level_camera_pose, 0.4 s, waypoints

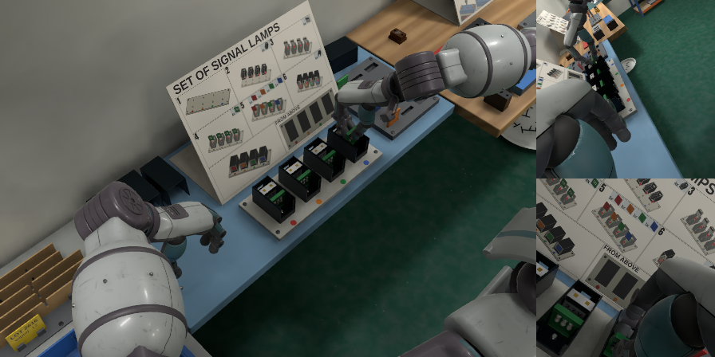R 192 1083 1005, -2 100 0, -76 -2 65, 3, tips 22 47 153, 30 71 154, 6 70 154. L -137 1007 620, 0 100 1, -72 0 -70, 62, tips 21 -16 153, 30 -99 155, 5 -99 155. Base. Camera 1173, 0 78 62, 100 0 0
R548771501498600500424498565003t500500500i500500500m500500500 L466752405500600501428500430062t500500500i500500500m500500500 B500500500

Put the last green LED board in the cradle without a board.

R548773501498600500424498565000t501514495i500491497m501495498 B500499500
